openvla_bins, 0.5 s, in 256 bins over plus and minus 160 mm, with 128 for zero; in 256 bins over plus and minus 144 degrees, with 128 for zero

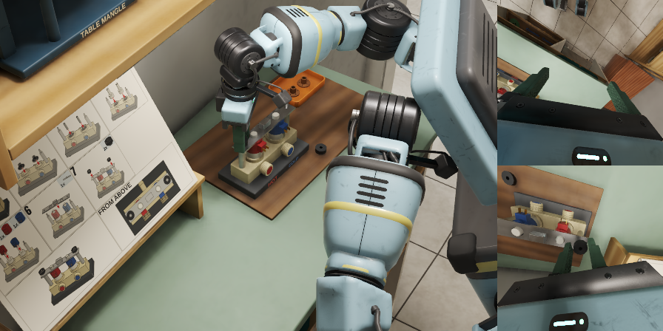R -13 -51 1419, 1 71 71, -21 69 -69, 30. L 175 92 1045, 1 70 71, -26 69 -68, 110. Base. Camera 1110, -1 -70 -71

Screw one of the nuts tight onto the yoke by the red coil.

128 128 128 128 126 126 43 128 128 128 128 128 128 255 128 128 128
